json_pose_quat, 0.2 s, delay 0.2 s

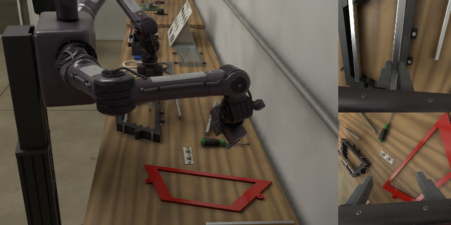R 487 -379 253, 10 67 -73, 38 -71 -60, 80. L 375 239 138, 2 1 -100, 98 -18 2, 11. Base. Camera 95 -1364 845, 20 87 -45, 98 -21 2
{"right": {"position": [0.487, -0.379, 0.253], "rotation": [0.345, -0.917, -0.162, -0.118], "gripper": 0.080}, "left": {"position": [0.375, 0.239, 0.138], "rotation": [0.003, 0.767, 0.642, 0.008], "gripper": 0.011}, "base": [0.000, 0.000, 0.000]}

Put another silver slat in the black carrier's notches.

{"left": {"position": [0.377, 0.238, 0.079], "rotation": [0.035, 0.766, 0.641, 0.048], "gripper": 0.000}}
